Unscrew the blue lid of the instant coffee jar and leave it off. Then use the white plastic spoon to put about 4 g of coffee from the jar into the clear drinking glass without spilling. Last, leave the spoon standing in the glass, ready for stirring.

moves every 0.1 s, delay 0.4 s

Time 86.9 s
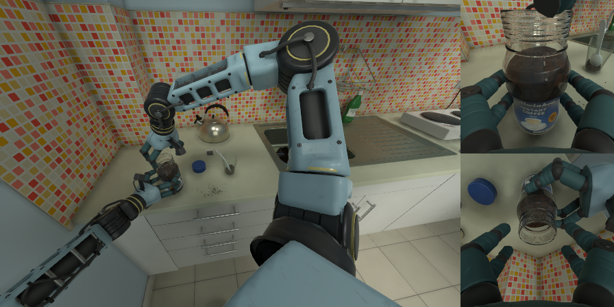C538 R445584354469592525438500422068t519459631i519543631m481542631r481457631e535511331 L443607353535516592593502464071t519542631i519456631m481460631r481539631e416577228

Rt500505500i500495500m500495500r500504500
Rt500505500i500495500m500495500r500505500
Rt500505500i500495500m500495500r500505500
Rt500505500i500495500m500495500r500505500
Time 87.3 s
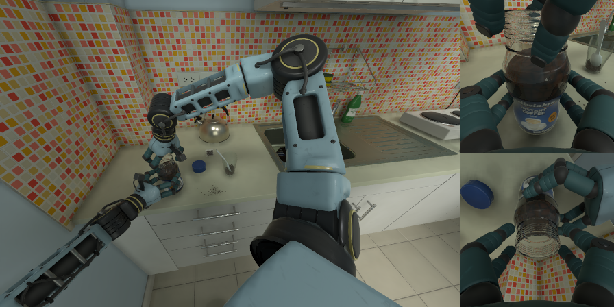C538 R444587354468591525438500422056t519465631i519538631m481536631r481461631e535514333 L443607353535516592593502464071t519542631i519456631m481460631r481539631e416577228

Rt500499500i500495500m500495500r500505500
Rt500499500i500495500m500500499r500505500
Ri500499500r500505500
Rt500501500i500498500m500498500r500502500
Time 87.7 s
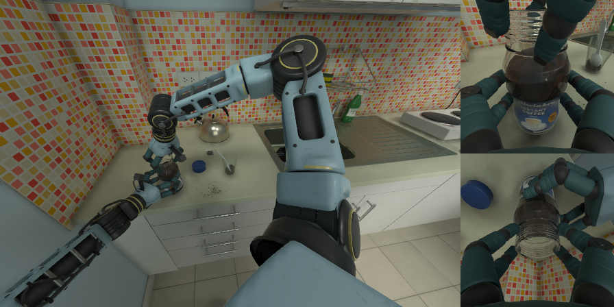C538 R444587354468591525438500422047t519469631i519532631m481532631r481467631e535514333 L443607353535516592593502464071t519542631i519456631m481460631r481539631e416577228

Rt500515497i500478494m500476495r500521494
Rt500528490i500459482m500458483r500540482
Rt500535484i500449470m500449471r500551470
hold
Rt499533486 L500499498t500479497i500533494m500532493r500469493
Rt499532486 Lt500501500i500501500m500499500r500501500
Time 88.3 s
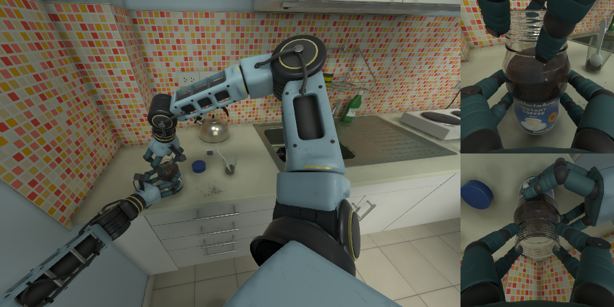C538 R444587354468591525438500422043t519470631i519529631m481530631r481470631e535514333 L443607353535516592593502464071t519542631i519456631m481460631r481539631e416577229

Lt500502500i500498500m500498500r500502500
Lt500504500i500496500m500496500r500504500
Lt500509500i500491500m500489500r500512500
Lt500522499i500479499m500476499r500525499
Lt500516501i500483500m500479500r500522500
Lt500511500m500487499
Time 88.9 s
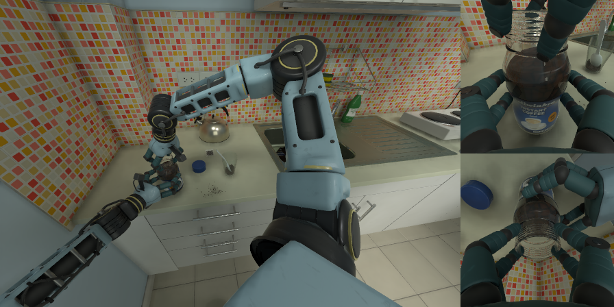C538 R444588354468591525438500422040t519472630i519529631m481529631r481472631e535514334 L443607353535516592593502464077t518546631i519453631m481457631r481542631e416577229

Li500497500r500505500
Lt500501500m500499500
hold
hold
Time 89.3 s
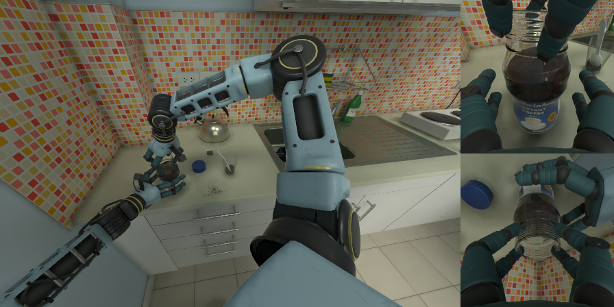C538 R444588354468591525438500422040t519472630i519529631m481529631r481472631e535514334 L443607353535516592593502464112t518566631i519434631m481434631r481566631e416577229

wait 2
L500499496
L499499493
L496498487
L493497479
Rm500451470 L490496472
L489494468
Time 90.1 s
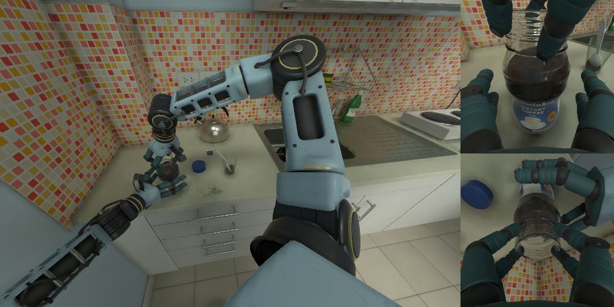C538 R444588354468591525438500422040t519472630i519529631m481529631r481472631e535514333 L443607352535516592593502464112t518566631i519434631m481434631r481566631e416577228

R500497499 L488491466
R500494501 L488488465
R499490506 L489487468
R496485512 L492489475
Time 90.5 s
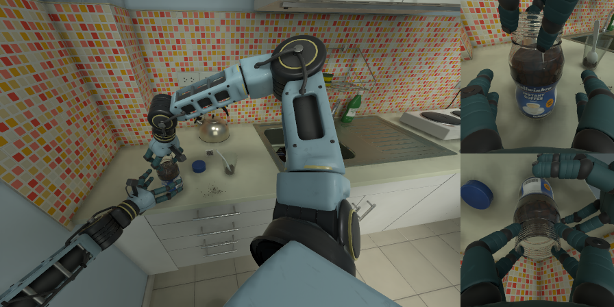C538 R444588354468591525438500422040t519472630i519529631m481529631r481472631e535514334 L440606343535516592593502464112t518566631i519434631m481434631r481566631e410577220

R492486523 L495492484
R488489536
R485494546
R483497551
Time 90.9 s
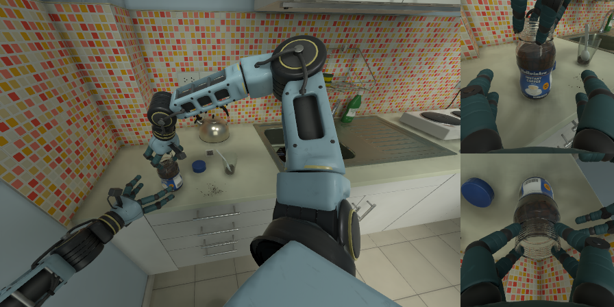C538 R444585357468591525438500422040t519472630i519529631m481529631r481472631e535514334 L436602334535516592593502464112t518566631i519434631m481434631r481566631e403575210

R482497552
R483497552
R483498552
R483499551
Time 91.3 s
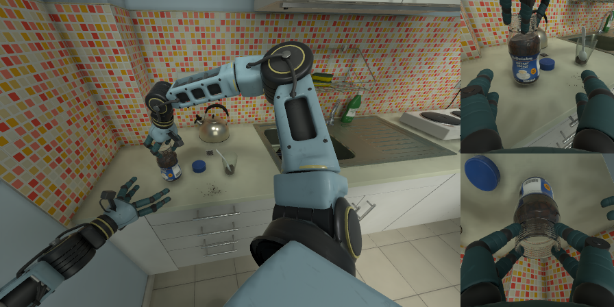C538 R438583373469592525438500422040t519472630i519529631m481529631r481472631e529517336 L435601333535516592593502464112t518566631i519434631m481434631r481566631e402574208

R486503543
R490507529
R495509515
R498508506
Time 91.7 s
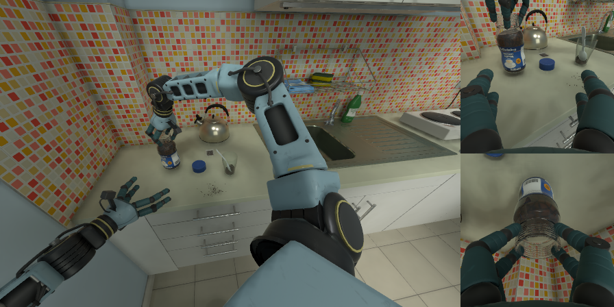C538 R432583391469592524438500422040t519472630i519529631m481529631r481472631e517524338 L436601333535516592593502464112t518566631i519434631m481434631r481566631e402574208

R500506502
hold
hold
Rt499531487i501450470m501451469r501548471
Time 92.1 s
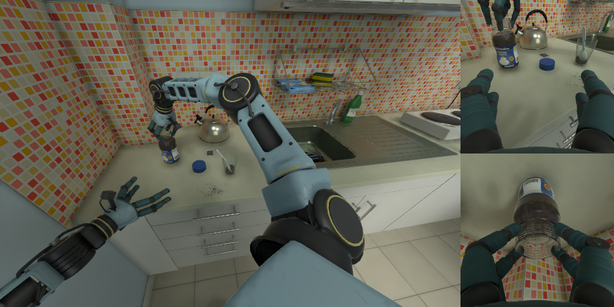C538 R430587397468592525438500422040t519472630i519529631m481529631r481472631e510530338 L436601333535516592593502464112t518566631i519434631m481434631r481566631e403574208

hold
hold
hold
hold
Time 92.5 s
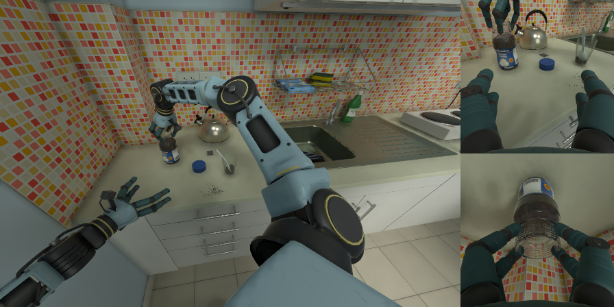C538 R430587398468591525438500422040t519472630i519529631m481529631r481472631e510531338 L436601333535516592593502464112t518566631i519434631m481434631r481566631e402574208

R501498497
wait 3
Rt500517495i501471490m501471489r501528490
Rt499500500i500499500m500501500r500501500
R501499498t500498500i500502500m500502500r500498500
Rt500497500i500504500m500504500r500496500
Rt500490501i500510500m500509500r500489500
Rt500478500i500522499m500521499r500477499
Rt500482501i500517500m500518500r500477499
Rt500491500i500510500m500510500r500484499
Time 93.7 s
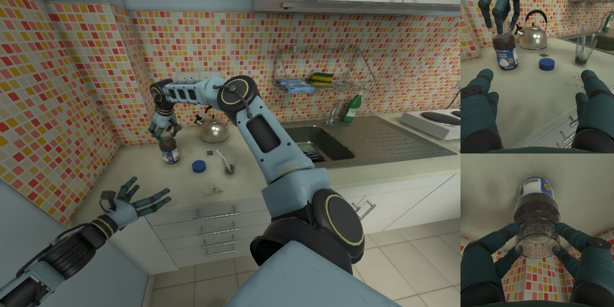C538 R430587398468591525438500422048t519468630i519533631m481533631r481468631e510531338 L436601333535516592593502464112t518566631i519434631m481434631r481566631e402574208

Rr500497500
Rr500503500
hold
Rr500503500
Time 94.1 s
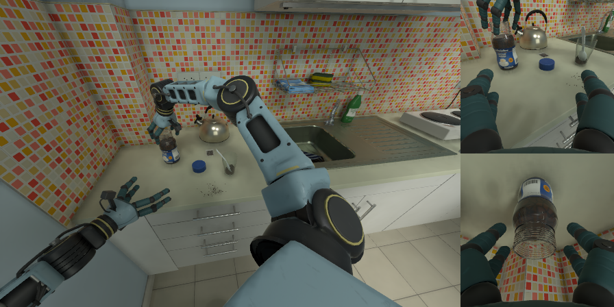C538 R430587398468591525438500422084t519450631i519550631m481550631r481446631e510531338 L436601333535516592593502464112t518566631i519434631m481434631r481566631e402574208

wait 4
R501497497
R501493497
R502486497
R503479496
R507471492
R514465485e519484500
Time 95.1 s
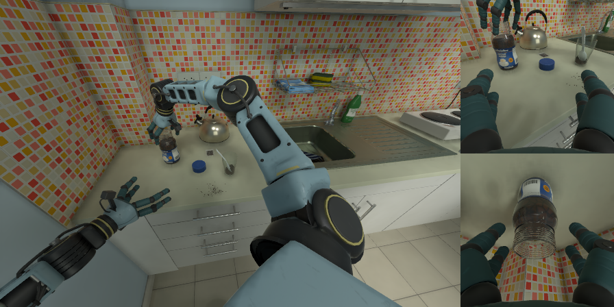C538 R430586398468591525438500422084t519450631i519550631m481550631r481449631e510531338 L436601333535516592593502464112t518566631i519434631m481434631r481566631e402574208

R519463481e526481500
R521466479
R519473481
R514481486499500500500
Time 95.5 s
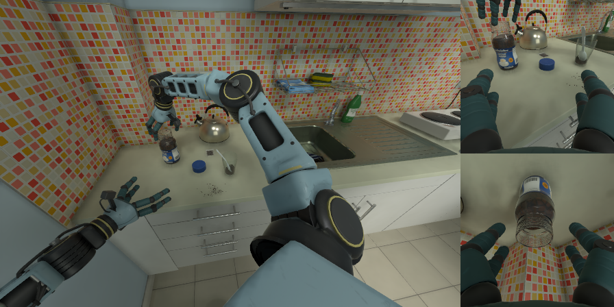C538 R432579396468591526438500422084t519450631i519550631m481550631r481449631e513526338 L436601333535516592593502464112t518566631i519434631m481434631r481566631e403574208

R508488490
hold
hold
hold
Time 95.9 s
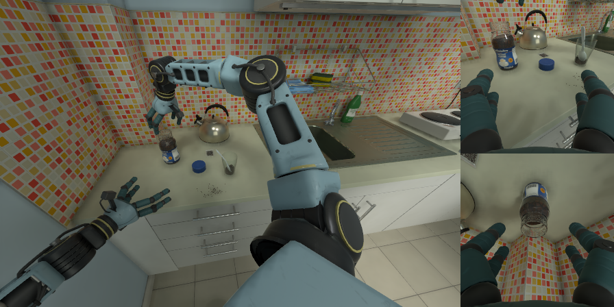C538 R438569390468591526438500422084t519450631i519550631m481550631r481449631e522521337 L435602333535516592593502464112t518566631i519434631m481434631r481566631e402574209

R501499498
hold
hold
hold
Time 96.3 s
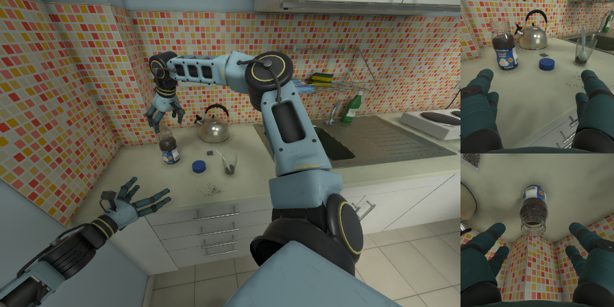C538 R439568389468591525438500422084t519450631i519550631m481550631r481449631e523520337 L436602333535516592593502464112t518566631i519434631m481434631r481566631e402574209

hold
hold
hold
hold
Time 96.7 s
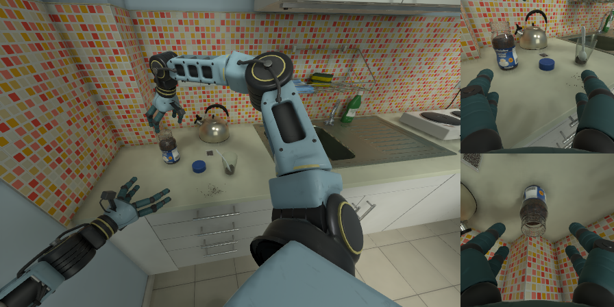C538 R439568389468591525438500422084t519450631i519550631m481550631r481449631e523520337 L436602333535516592593502464112t518566631i519434631m481434631r481566631e402574209

hold
hold
hold
hold
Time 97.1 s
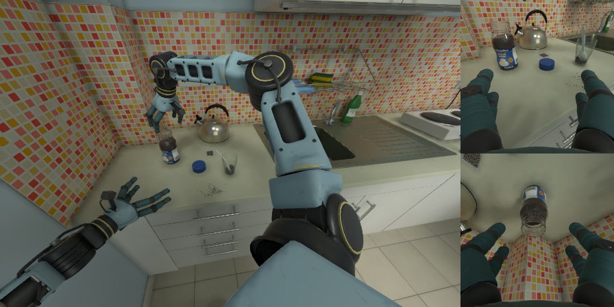C538 R439568389468591525438500422084t519450631i519550631m481550631r481449631e524520337 L436602333535516592593502464112t518566631i519434631m481434631r481566631e402574209

done
